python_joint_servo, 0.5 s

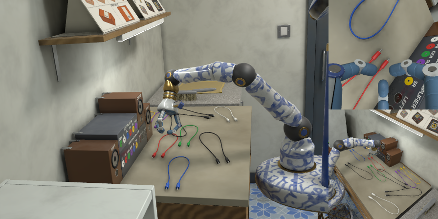R joints -30 37 -45 73 59 86 -43, 596 172 97, 4 55 -84, 89 36 28, 23, tips 0 -20 133, 17 10 132, -17 10 132. Torso joints 380. Base. Camera 29 1586 687, 35 -89 -30, -94 -34 -8
arm.servo_j([-0.531, 0.651, -0.785, 1.274, 1.025, 1.505, -0.755])
arm.gripper.move(0.023)
arm.move_thumb(0.000, -0.020, 0.133)
arm.move_index(0.017, 0.010, 0.132)
arm.move_middle(-0.017, 0.010, 0.132)
torso.move(0.380)
base.move(0.000, 0.000, 0.000)

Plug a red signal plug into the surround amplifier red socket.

arm.servo_j([-0.532, 0.661, -0.774, 1.312, 1.031, 1.471, -0.786])
